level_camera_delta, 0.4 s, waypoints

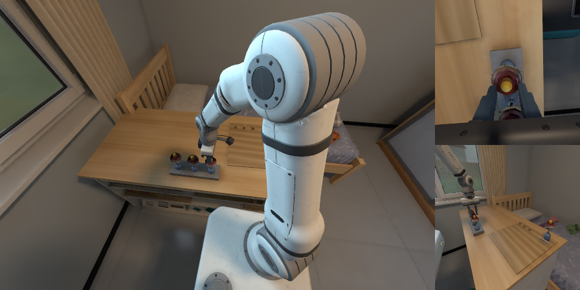R -34 589 384, 0 100 0, -15 0 -99, 32. Base. Camera 757, 0 79 61, 100 0 0

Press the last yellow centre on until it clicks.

R516435473500500500554 B500500500
